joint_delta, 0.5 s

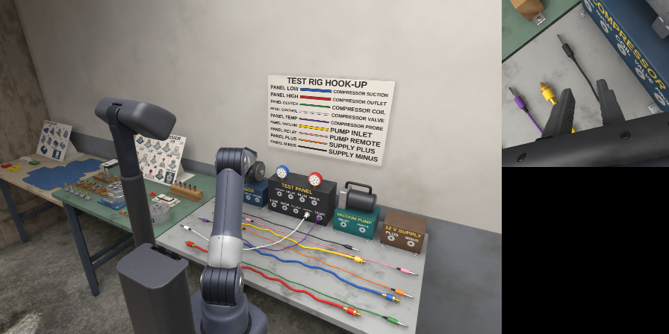R joints -23 41 63 25 58 -57, 590 316 956, 17 47 -87, 94 -34 0, 29. Torso joints 409. Base. Camera -466 -441 1643, 77 49 -41, 52 -85 -3

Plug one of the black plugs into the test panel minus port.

R455642381543537357500 B500500500
